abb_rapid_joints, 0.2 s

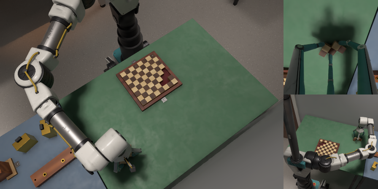R joints 90 58 -86 69 -93 87 -53, 630 -418 24, 1 0 -100, -44 -90 0, 53, tips 0 -31 200, 33 19 200, -25 14 200. Torso joints 260. Base. Camera 796 -373 961, -35 17 -92, 57 82 -7
MoveAbsJ [89.6,58.4,-85.7,69.4,-93.4,86.5,-52.8], vmax, fine, tool0;
g_MoveTo 52.9;
Set_thumb [0.0,-31.2,199.6];
Set_index [33.5,18.8,200.1];
Set_middle [-25.4,13.8,199.9];
Set_torso [259.8];
Set_base [0.0,0.0,0.0];

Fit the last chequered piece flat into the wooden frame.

MoveAbsJ [91.9,58.7,-84.9,70.0,-93.2,89.5,-52.6], vmax, fine, tool0;
g_MoveTo 38.4;
Set_thumb [0.0,-24.8,198.5];
Set_index [15.0,12.7,197.0];
Set_middle [-6.6,6.9,195.1];
Set_base [0.0,0.1,0.0];
